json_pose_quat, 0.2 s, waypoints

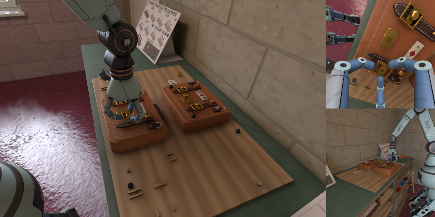R 364 -30 100, 0 0 -100, 94 -34 1, 34, tips 0 -23 132, 24 14 132, -22 12 132. Base. Camera 146 -437 503, 52 58 -63, 76 -65 3
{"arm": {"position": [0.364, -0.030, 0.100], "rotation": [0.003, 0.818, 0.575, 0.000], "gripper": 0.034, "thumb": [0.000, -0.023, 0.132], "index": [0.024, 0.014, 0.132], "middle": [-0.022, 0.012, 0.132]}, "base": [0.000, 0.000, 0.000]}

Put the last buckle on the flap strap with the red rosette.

{"arm": {"position": [0.363, -0.028, 0.092], "rotation": [0.000, 0.816, 0.577, 0.003], "gripper": 0.018, "thumb": [0.000, -0.022, 0.132], "index": [0.015, 0.012, 0.129], "middle": [-0.012, 0.011, 0.127]}}
